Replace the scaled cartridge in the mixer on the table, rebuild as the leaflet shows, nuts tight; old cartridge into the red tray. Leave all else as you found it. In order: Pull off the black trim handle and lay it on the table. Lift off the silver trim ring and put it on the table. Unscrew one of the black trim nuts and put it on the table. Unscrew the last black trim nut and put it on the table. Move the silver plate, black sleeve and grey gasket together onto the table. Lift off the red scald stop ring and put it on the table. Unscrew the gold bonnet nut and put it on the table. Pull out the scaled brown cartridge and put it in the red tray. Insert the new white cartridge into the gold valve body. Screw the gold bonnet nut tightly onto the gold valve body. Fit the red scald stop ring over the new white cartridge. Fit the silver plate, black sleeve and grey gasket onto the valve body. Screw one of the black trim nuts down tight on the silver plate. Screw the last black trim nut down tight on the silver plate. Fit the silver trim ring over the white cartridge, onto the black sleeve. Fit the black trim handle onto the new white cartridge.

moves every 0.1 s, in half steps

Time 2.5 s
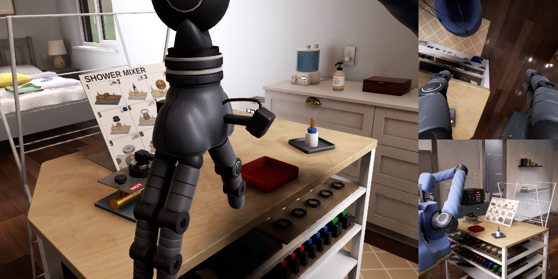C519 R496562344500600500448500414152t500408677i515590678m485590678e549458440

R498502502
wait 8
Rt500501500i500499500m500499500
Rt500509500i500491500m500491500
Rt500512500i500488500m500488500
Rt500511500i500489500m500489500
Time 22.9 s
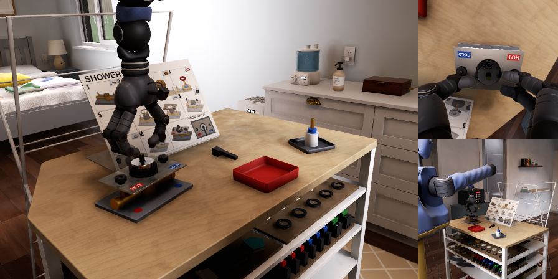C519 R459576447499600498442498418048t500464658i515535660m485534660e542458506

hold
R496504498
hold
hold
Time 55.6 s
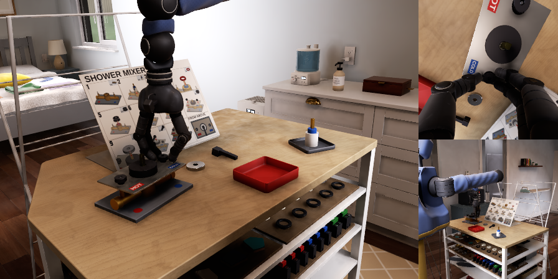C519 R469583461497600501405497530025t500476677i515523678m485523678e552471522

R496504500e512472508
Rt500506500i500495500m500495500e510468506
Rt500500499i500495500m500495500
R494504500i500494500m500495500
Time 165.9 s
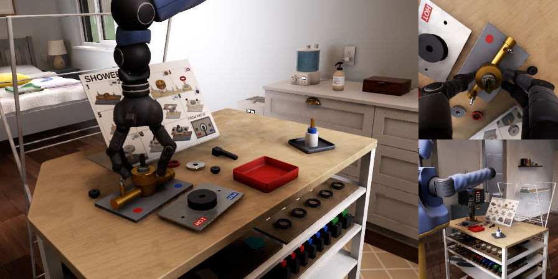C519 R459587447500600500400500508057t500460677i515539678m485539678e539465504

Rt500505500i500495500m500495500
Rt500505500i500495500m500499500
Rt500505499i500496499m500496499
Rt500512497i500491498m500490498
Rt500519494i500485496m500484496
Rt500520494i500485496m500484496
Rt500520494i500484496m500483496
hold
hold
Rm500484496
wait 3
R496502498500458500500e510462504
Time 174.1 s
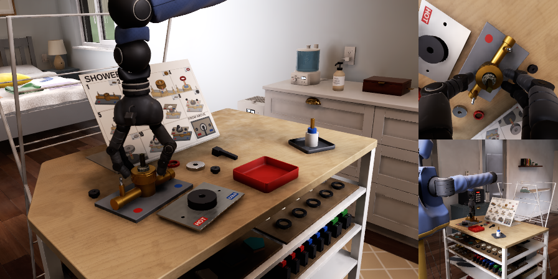C519 R459586447500600500401500511059t500458677i515540678m485540678e540475508

Rt500506500i500495500m500495500
Re508466506
R496504500i500495500
Rt500503499i500498500m500498500
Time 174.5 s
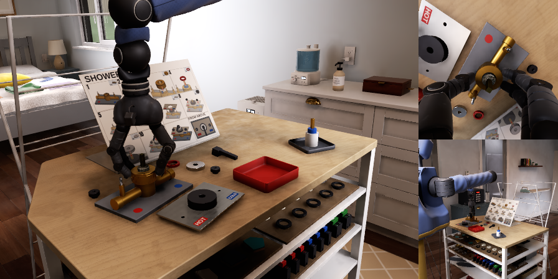C519 R459586447500600500401500511053t500462677i515537678m485537678e540473507

Rt500511497i500493498m500493498
Rt500518495i500487497m500487497
R496504500500482498500t500521494i500485496m500484496e506462502
R496504500500448498500e506442498
R496504500500418500500i500484497m500484497
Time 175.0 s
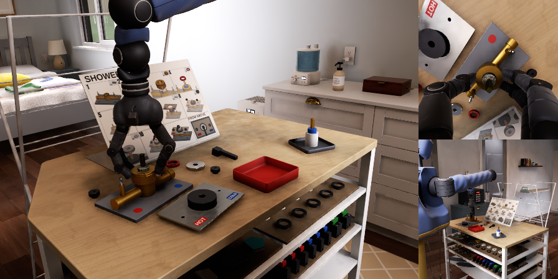C519 R459586447500600500400500494049t500464676i515536677m485536678e539469506

R496504500500404500500i500485497
R496504500500402500500e508446498
R496504500500406500500
R496504500500412500500
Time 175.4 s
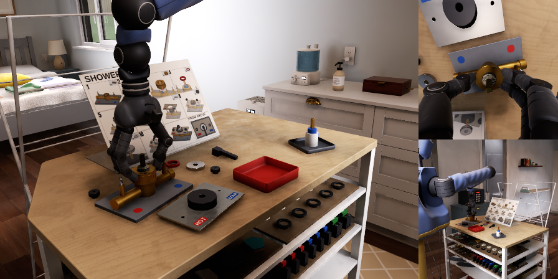C519 R459586447500600500428500431049t500464676i515536678m485536678e539461503

R496504500500410498500
R496504500500402498500
R496504498500394500500
R498504498500394500500
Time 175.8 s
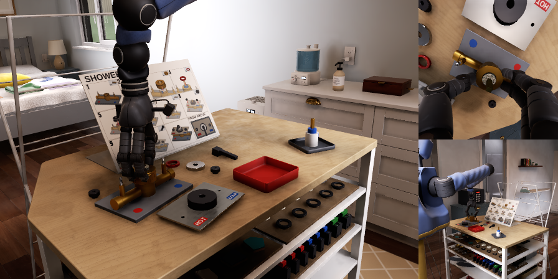C519 R458586447500600499491499400049t500464676i515536678m485536678e538455500

R498504498502394500500e507436482
R496504498502392500500
R498504498500394500500e507434476
R498504498500394498500
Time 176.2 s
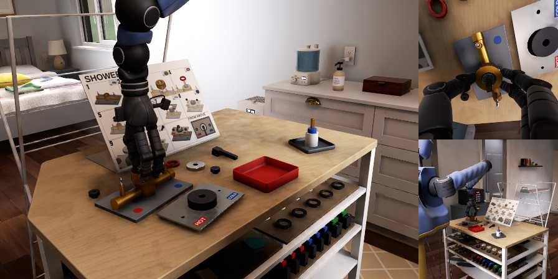C519 R458586447500600500564500423049t500464676i515535678m485535678e537447494

R498504498500394500500
R498504498500394500500e509432470
R498504498500394500500
R498504498502392500500
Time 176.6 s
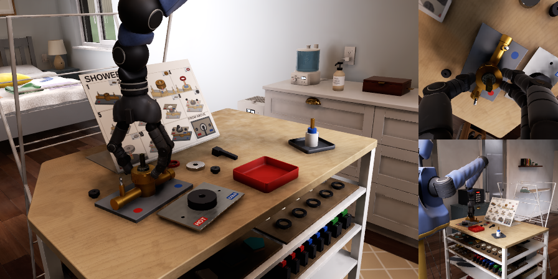C519 R458586447500600500600500491049t500464676i515535678m485535678e536438486

R498504498500394500500e507432458
R498504498500394500500
R498504498500394500500
R498504500500394500500
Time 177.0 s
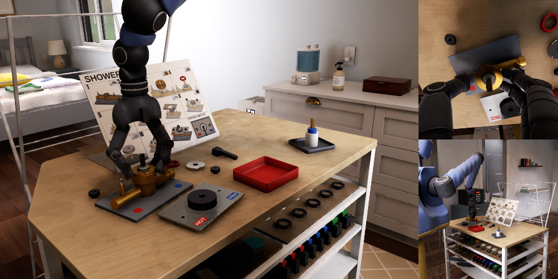C519 R458586446500600500577500564049t500464676i515535678m485535678e535430477

R500504500500396500500
R500504500500400500500e513450466
R498504500500402500500e514464486
R498504500500404500500e514470498
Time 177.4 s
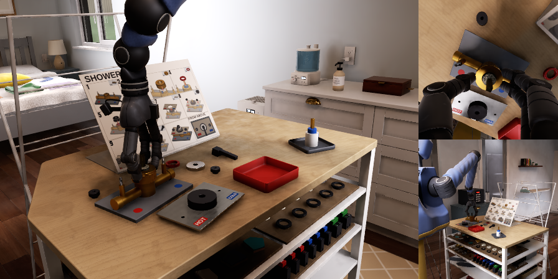C519 R458586446500600500513500599049t500464676i515535678m485535678e534426470

R498504500500414500500e514470500
R498504500500448498500
R498504500500480498500
hold
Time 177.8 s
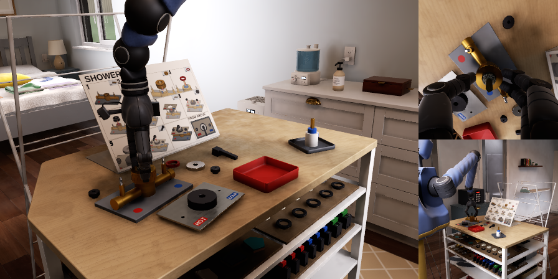C519 R459586446500600500472500596049t500464676i515535678m485535678e534425469

hold
R498506500500504500500t500514497i500490498m500489498e516478515
R498504500500508500500t500504499i500497499m500497499e517484525
R498502500500514500500t500499500i500501500m500501500e519490537
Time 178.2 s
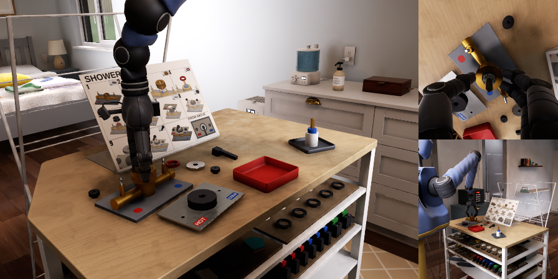C519 R459586446500600500474500596050t500464677i515536678m485536678e535426472

R496498500500520500500t500498500i500502500m500502500e521492543
R496494500500530500500t500497500i500503500m500503500
R496494500500540500500t500497500i500503500m500503500
R494498500500566500500m500503500
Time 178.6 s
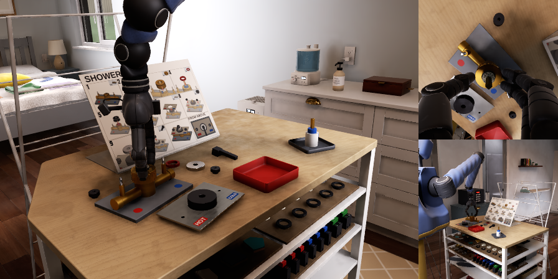C519 R459584447500600500494500600055t500461677i515539678m485538678e536429479

R494502498500592498500t500498500i500501500
R494504502500606498500
R494504500500608500500
R496506500500606500500
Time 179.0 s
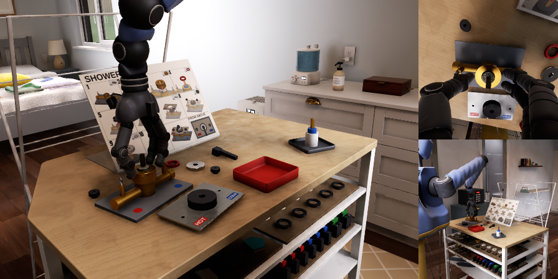C519 R458584447500600500562500579058t500459677i515540678m485540678e537438488

R496504498500606500500e517514541
R496504500500606500500
R496504500500606498500
R496504502500606498500
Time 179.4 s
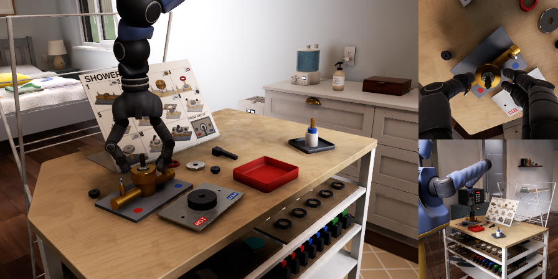C519 R458584447500600499599500512059t500459677i515540678m485540678e538447496

R496506500500606498500e515516533
R496506502500606500500
R496504500500604500500
R496504500500604498500
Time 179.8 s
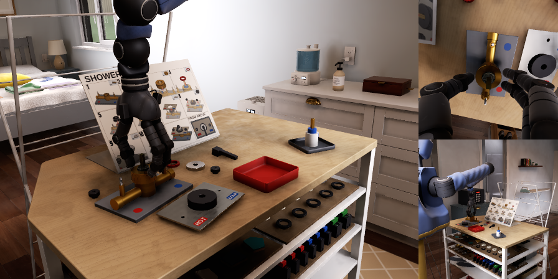C519 R458584447500600499579500439059t500459677i515540678m485540678e539455502

R496504500500604498500e511518524
R496506498500600498500
R496504498502600500500
R498506498500602500500
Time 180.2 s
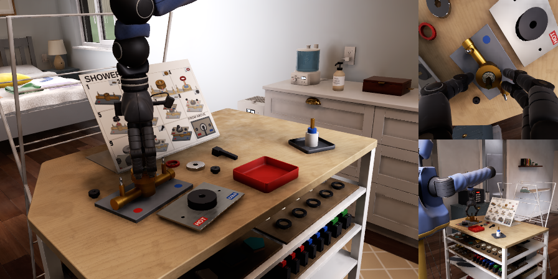C519 R458584447500600500516500401059t500459677i515540678m485540678e539464505

R498504500500602500500e513514522
R498506502500602498500
R496504498500602498500
R496504498500602500500
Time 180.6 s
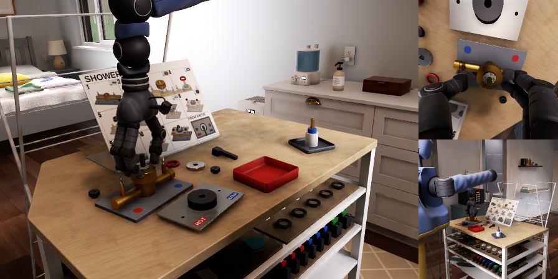C519 R459584447500600500444500417059t500459677i515540678m485540678e540471507

R496504498500600500500e513512520
R498506498500600500500
R496504498500602498500
R496508498500590498500e510502514
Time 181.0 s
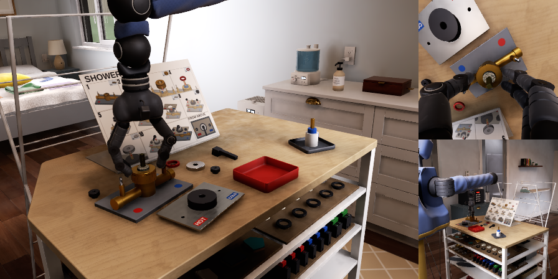C519 R459584447500600500403500477059t500459677i515540678m485540678e541478509

R496516500500566500500e508470508
R496516498500538500500e508452506
R496512498500516500500e506464504
R496506498500504500500
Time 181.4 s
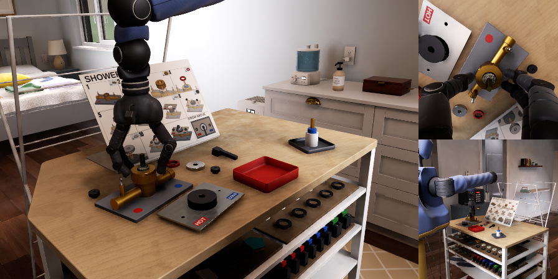C519 R459586447500600500401500510059t500459677i515540678m485540678e540474508

hold
hold
R496504500t500505500i500495500m500495500
Re510474510
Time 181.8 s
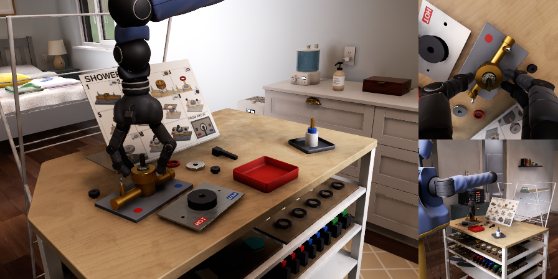C519 R459586447500600500401500511057t500459677i515539678m485539678e540474508

Rt500505500m500495500
Rt500499500i500501500m500495500e508470506
Rt500503500i500498500m500498500
Rt500511498i500492499m500493499
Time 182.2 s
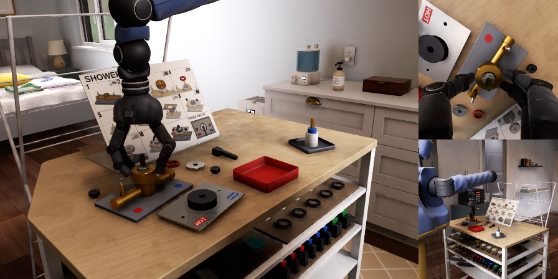C519 R459586447500600500401500510053t500461677i515537678m485536678e540472507

Rt500519495i500486497m500488497
Rt500521494i500484496m500485496
R496506500500484500500t500521494i500483496m500483496e508468506
R496504500500448498500m500484496e508450502
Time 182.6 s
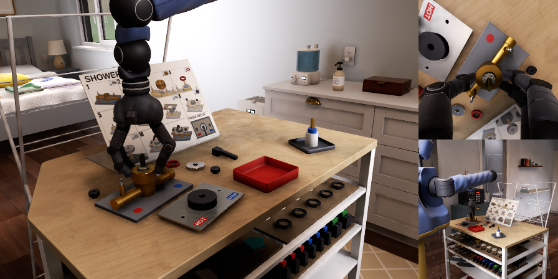C519 R459586447500600500400500501049t500464676i515536678m485535678e540470507

R496504500500418498500
R496506500500404500500e508444498
R498504500500402500500
R498504500500404498500
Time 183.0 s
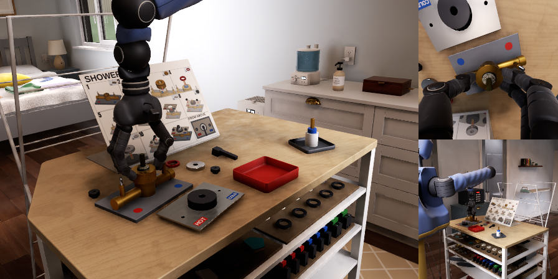C519 R458586447500600500422500437049t500464676i515536678m485535678e539463504

R498506500500410498500
R498506500500410500500
R498506500500402500500
R498506500502396498500
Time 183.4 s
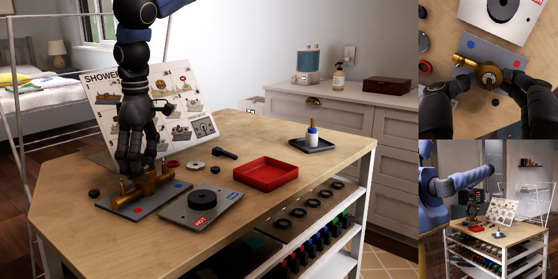C519 R458586447500600499472499404049t500464676i515536678m485535678e539457502

R498506500502394498500
R500506500502394500500e509434484
R500506500500394500500
R500506500500394500500
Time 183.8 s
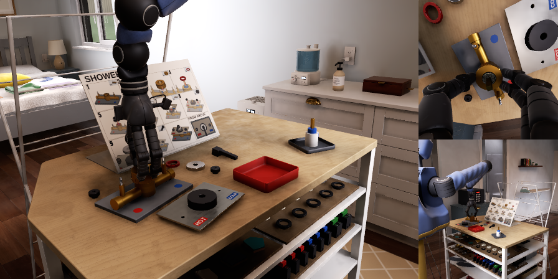C519 R458586447500600499556499417049t500464676i515536678m485535678e538448496

R500506500502394500500e507434474
R500506500502394500500
R500506500502394498500
R500506502502394500500e509432466
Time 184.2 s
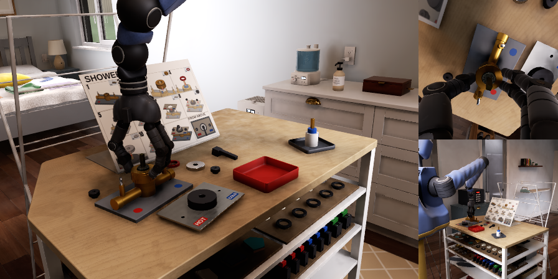C519 R458586446500600500598500480049t500463676i515535678m485534678e536440489

R500506502500392500500
R500506502500394500500e509432458
R498506502500394500500
R498506502500394500500
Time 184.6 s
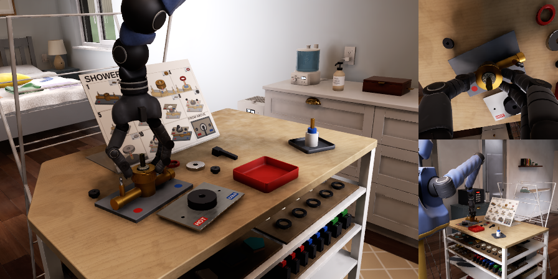C519 R458586446500600500583500556049t500463677i515535678m485534678e535431479

R498506502500394500500
R498506502500396500500
R498506502500400500500e511450466
R498506502500404500500e514460486
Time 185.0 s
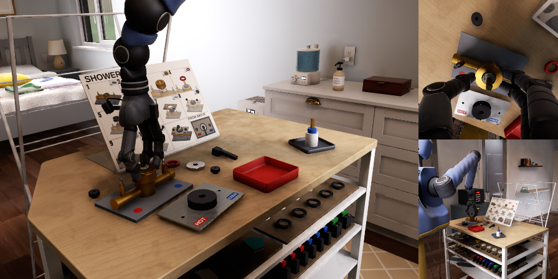C519 R459586446500600500523500597049t500463676i515535678m485534678e534426470

R496506502500402500500e516468499
R496506502500412500500e516472505
R496506502500448500500
R496506500500482500500
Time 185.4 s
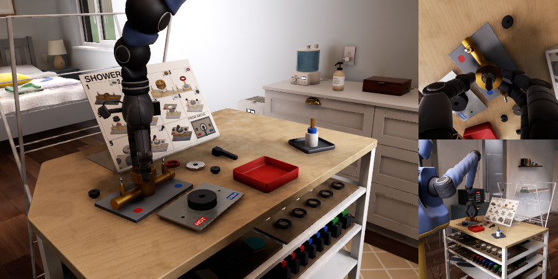C519 R459585447500600500473500596049t500463676i515535678m485534678e535425470

hold
hold
R496506500500504500500t500515496i500489498m500490498e514478510
R494506500500506500500t500504499i500497499m500497499e515484521
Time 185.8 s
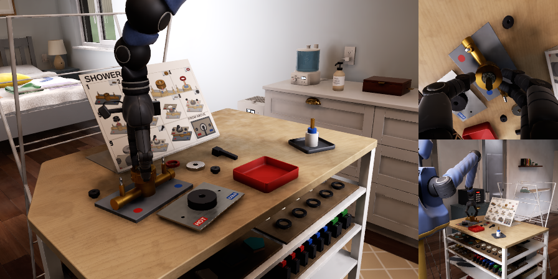C519 R459585447500600500473500596049t500463676i515535678m485534678e535425471

R494502500500512500500t500499500i500501500m500501500e517490533
R496498500500520498500t500498500i500502500m500502500e519494541
R494496500500530498500t500497500i500503500m500503500
R494494500500542500500i500503500m500503500
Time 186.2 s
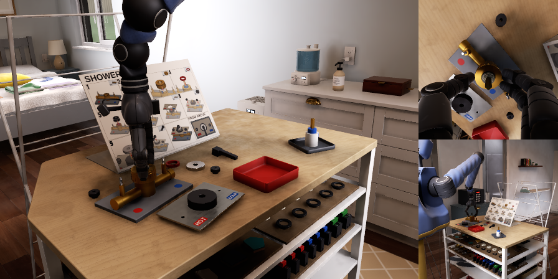C519 R458584447500600500489500599055t500459677i515538678m485537678e535429478

R496496498500568500500t500498500
R496502498500592500500t500499500m500502500
R494506502500604500500m500502500
R494506500500606500500
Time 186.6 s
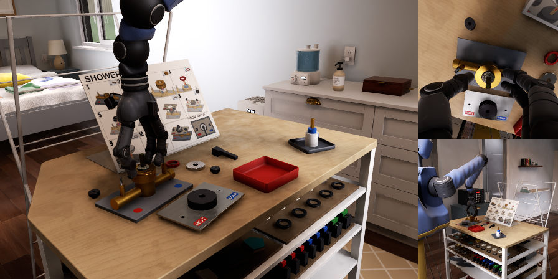C519 R458584447500600499554501584058t500458677i515539678m485539678e537435486

R496504500500606498500e517514541
R496504498500606498500
R496504500500606500500
R496506500500606500500
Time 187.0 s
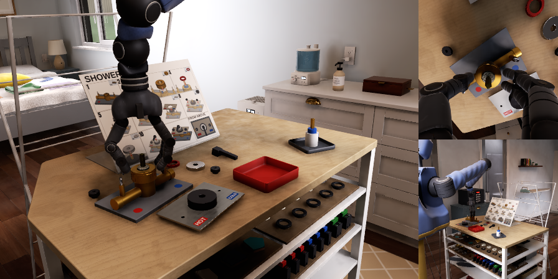C519 R458584447499600499598501521059t500458677i515539678m485540678e538444494

R496504502500606498500e513520534
R496506500500606498500
R496506500502606500500e515518533
R496506500500604500500
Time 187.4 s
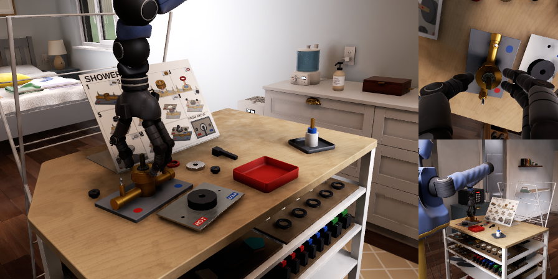C519 R458584447500600500585500447059t500458677i515539678m485540678e539453500

R496504500500604498500e513516526
R496504502500604498500
R498506498500602500500
R498504498500600500500
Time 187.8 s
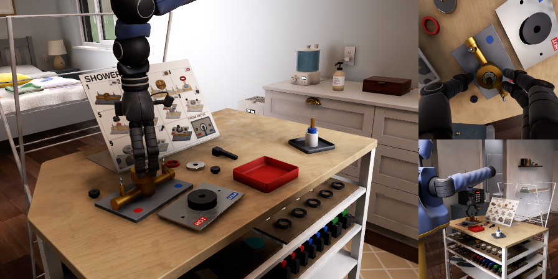C519 R459584447500600500524500403059t500458677i515539678m485540678e540462504

R498504498500600498500e511514520
R496504500500600498500
R496506498500602500500
R496506500500602500500e513516522
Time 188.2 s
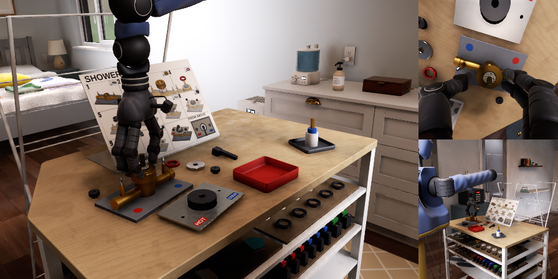C519 R459584447500600500452500412059t500458677i515539678m485540678e540469507

R496506498500602500500
R496504498500602500500
R498506498500600498500
R496504500500600498500e510510514
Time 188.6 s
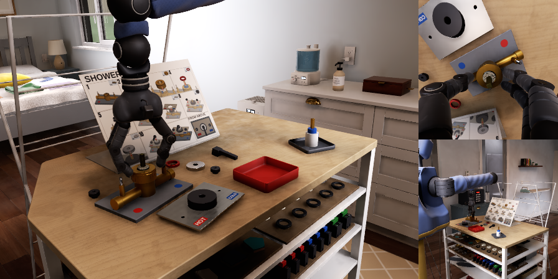C519 R459584447500600500405500468059t500458677i515539678m485540678e541476509

R496508498500590500500e510492512
R496514498500566500500e508472508
R496516498500540500500e506460504
R496512500e506466504
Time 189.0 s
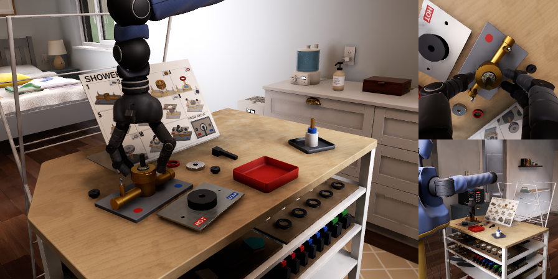C519 R459585447500600500400500509059t500458677i515539678m485540678e540475508

hold
R496504500500500500500
hold
hold
Rt500505500i500496500m500495500
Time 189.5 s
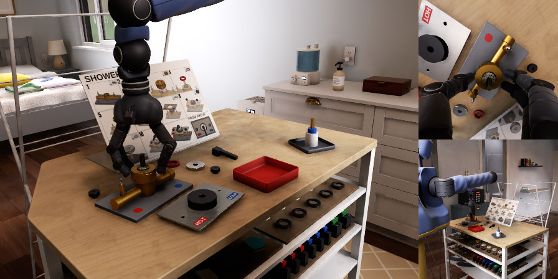C519 R459586447500600500401500511059t500458677i515539678m485540678e540474508

R496504498e510472510
Rt500505500i500496500e508464506
Rt500501500i500501500m500495500
Ri500500501m500500501
